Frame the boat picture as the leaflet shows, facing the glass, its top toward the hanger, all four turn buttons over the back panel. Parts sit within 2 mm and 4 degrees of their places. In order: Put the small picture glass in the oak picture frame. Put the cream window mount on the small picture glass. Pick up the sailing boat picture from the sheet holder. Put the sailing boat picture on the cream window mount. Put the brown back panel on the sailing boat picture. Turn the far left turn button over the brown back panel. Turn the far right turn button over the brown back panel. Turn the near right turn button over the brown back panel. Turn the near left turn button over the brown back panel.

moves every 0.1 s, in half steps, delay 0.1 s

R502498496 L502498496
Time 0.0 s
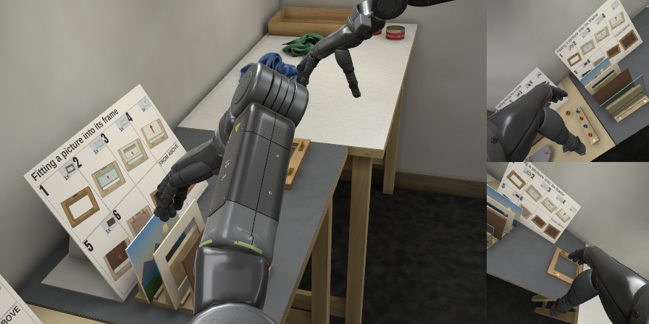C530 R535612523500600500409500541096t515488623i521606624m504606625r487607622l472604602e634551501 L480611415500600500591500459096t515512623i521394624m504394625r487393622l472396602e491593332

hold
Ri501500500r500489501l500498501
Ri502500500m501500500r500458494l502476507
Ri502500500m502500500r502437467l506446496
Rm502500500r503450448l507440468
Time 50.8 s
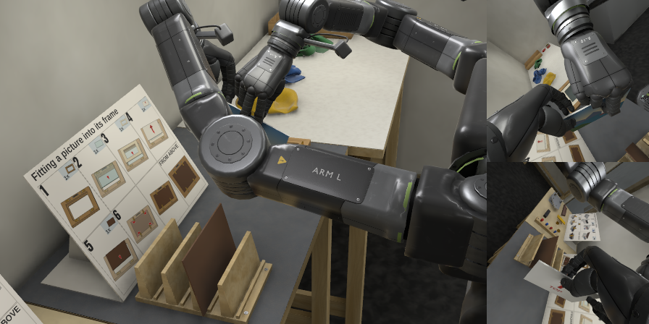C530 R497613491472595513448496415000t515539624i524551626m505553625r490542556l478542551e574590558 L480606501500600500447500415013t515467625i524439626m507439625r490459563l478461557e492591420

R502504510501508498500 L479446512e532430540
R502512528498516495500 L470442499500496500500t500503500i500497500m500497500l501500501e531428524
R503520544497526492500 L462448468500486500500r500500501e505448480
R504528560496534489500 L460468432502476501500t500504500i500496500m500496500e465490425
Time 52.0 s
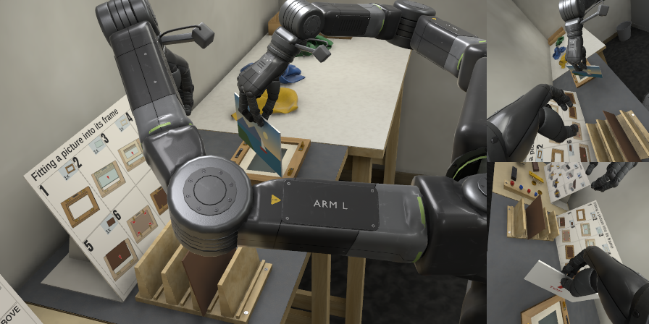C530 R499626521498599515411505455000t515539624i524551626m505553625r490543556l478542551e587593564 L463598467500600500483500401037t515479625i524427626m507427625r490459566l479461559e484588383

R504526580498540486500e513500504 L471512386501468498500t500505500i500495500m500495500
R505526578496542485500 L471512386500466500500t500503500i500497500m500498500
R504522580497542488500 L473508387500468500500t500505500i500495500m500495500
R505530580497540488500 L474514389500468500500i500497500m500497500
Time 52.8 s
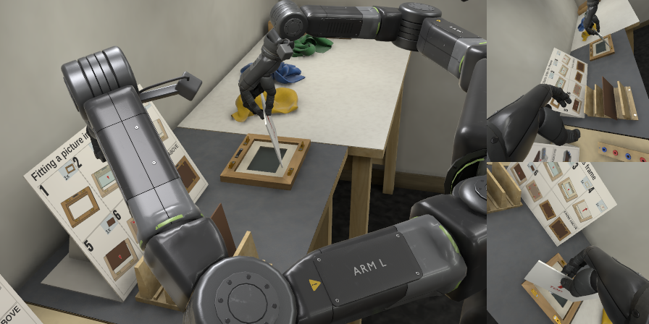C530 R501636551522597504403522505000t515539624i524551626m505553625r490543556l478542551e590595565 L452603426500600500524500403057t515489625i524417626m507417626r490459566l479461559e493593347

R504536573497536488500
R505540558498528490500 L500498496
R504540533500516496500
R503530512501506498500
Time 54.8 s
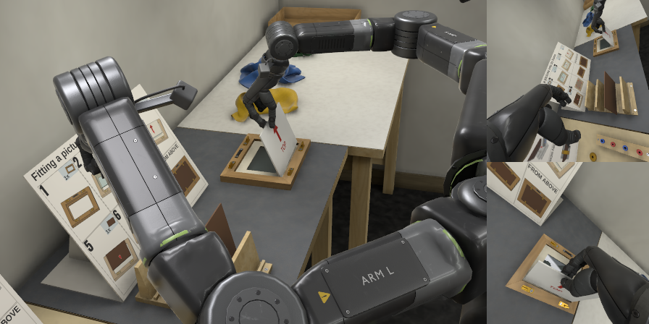C530 R504652564530595494412530536000t515539624i523551626m505553625r490543556l478542551e589599565 L451603421500600500528500404060t515490625i524416626m507416626r490459566l479461559e494594344

R506504505489500504500
R511508510
R513506506t501513496i498493498m500496498
R509502500498500499500t500504499i500498499m500498499
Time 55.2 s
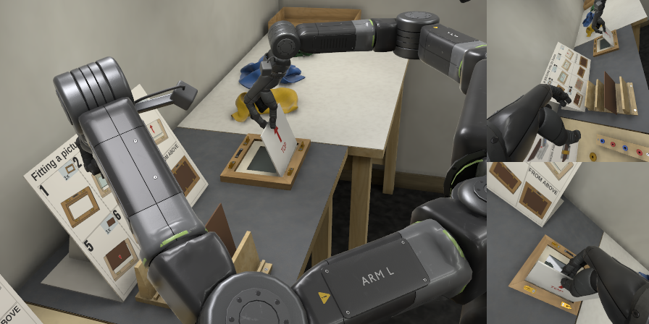C530 R504652565529595490411530535000t515539624i523551626m505553625r490543556l478542551e591600565 L451603421500600500528500404060t515490625i524416626m507416626r490459566l479461559e494594344

Rt500499500i500501500m500501500
Ri501504501m500501500
Rt501499499i500504500m500502500
Rt501499499i501507501m500503500
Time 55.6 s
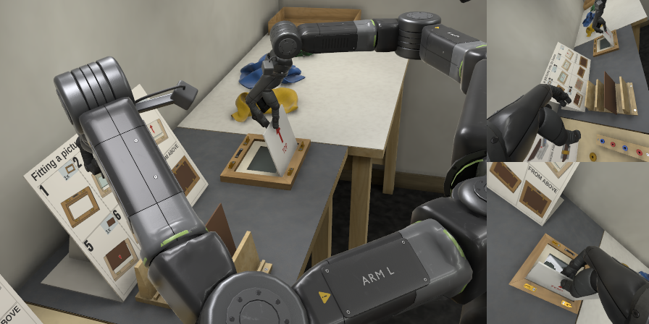C530 R505653565529595489411531534001t514536625i523551626m505553625r490543556l478542551e592600566 L451603421500600500528500404060t515490625i524416626m507416626r490459566l479461559e494594344

Ri501507501
Ri501509501
Rt500499500i500504499m500502500
R497500501501498503500t500497500i500505498m500504500r500499502l500500502
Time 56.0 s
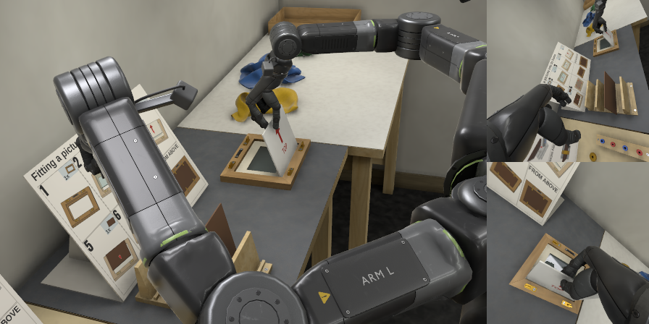C530 R505653565529595489411531534005t514535624i523554627m505556625r490543556l478542551e592600566 L451603421500600500528500404060t515490625i524416626m507416626r490459566l479461559e494594344

R495504502502496505500t500499500i500504498m500502500r500497503l501498505
R485514504503494508500t501496501i500507500m501505501r500499505l500498503
R477522507503494508500r500499503l501498505
R470530508501494507500t500495500i500505500m501506500r500500502
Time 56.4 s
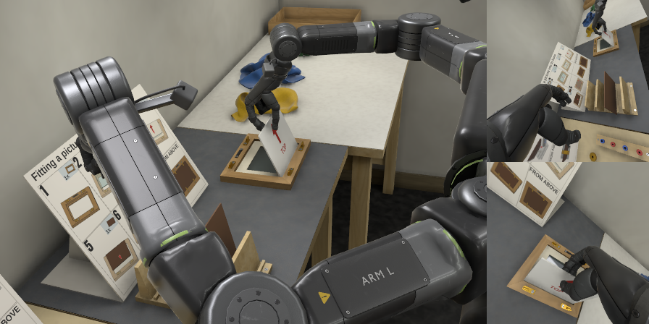C530 R504654565527596491410528533012t515533624i523561625m506560625r490541559l478540555e592601565 L451603421500600500528500404060t515490625i524416626m507416626r490459566l479461559e494594344

R469534509502494505500t500498500i500502500m500502500r500500502l501499504
R471540508502496505500t500495500i501505500m500505500r500500502l500500502
R474542507t500497500i500502500m500502500r500500502l500500502
R477540507t500494500i500505500m500505500r500500502
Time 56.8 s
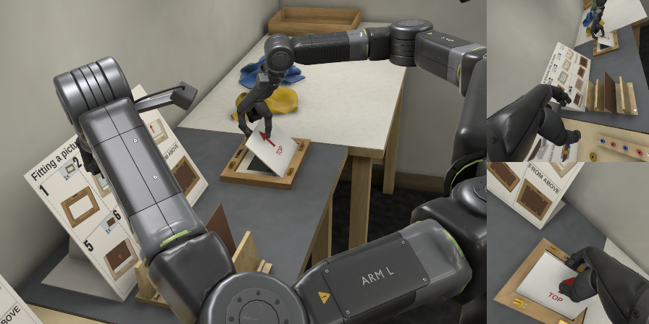C530 R498661567524597492408525529022t515529624i523565626m506565625r490541562l479539559e587604564 L451603421500600500528500404060t515490625i524416626m507416626r490459566l479461559e494594344

R479536507t500498500i500501500m500502500r500500502
R481534506t500496500i500504500m500505500r500500502
R484534506t500498500i500502500m500502500e478508490
R489528504t500495500i500505500m500504500e482506491
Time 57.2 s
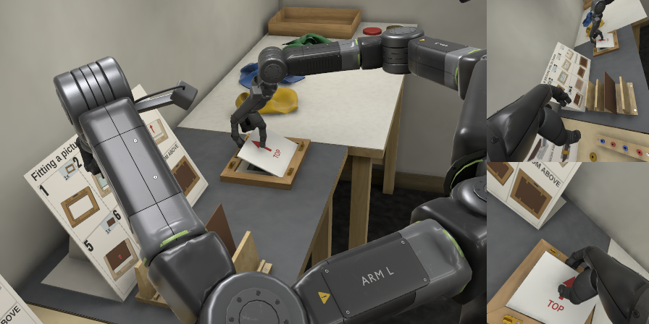C530 R493669569523597492408524529031t515524624i524569626m506570625r490541565l478539560e583608562 L451603421500600500528500404060t515490625i524416626m507416626r490459566l479461559e494594344

R495520502m500503500
R495512502
R492504503
R487498505
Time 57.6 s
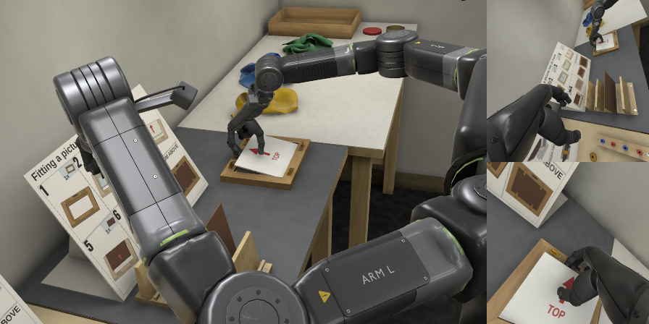C530 R491674569523597493408524529040t515520624i524574626m506574625r490541565l478539560e580609561 L451603421500600500528500404060t515490625i524416626m507416626r490459566l479461559e495594344

R485494504
R490494502
R496496500
hold
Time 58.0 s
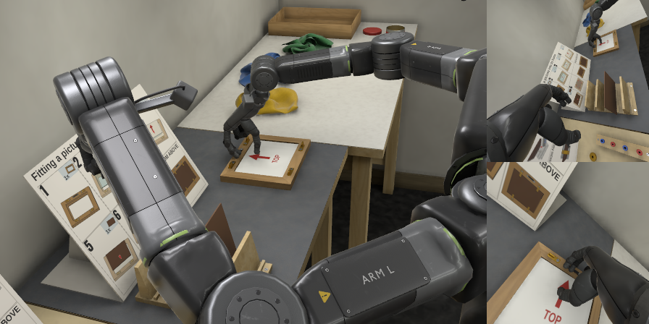C530 R488673570523597493407524529040t515519624i524574626m506574625r490541565l478539560e578609560 L451603421500600500528500404060t515490625i524416626m507416626r490459566l479461559e494594344

hold
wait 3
R504498502
hold
hold
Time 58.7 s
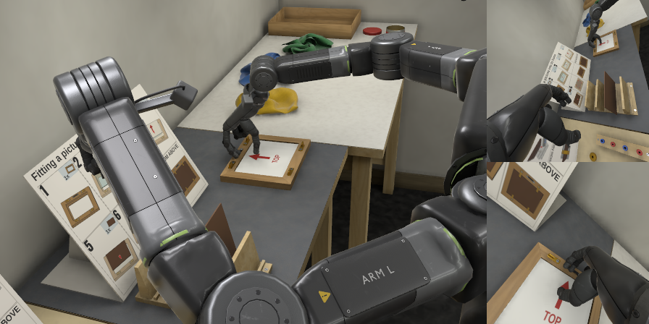C530 R488673570523597493407524529040t515519624i524574626m506574625r490541565l478539560e577610559 L451603421500600500528500404060t515490625i524416626m507416626r490459566l479461559e494594344

hold
R501484498t500503500i500496500m500497500
R501468494t500505500i500494500m500495500
R496452471t500505500i500494500m500495500
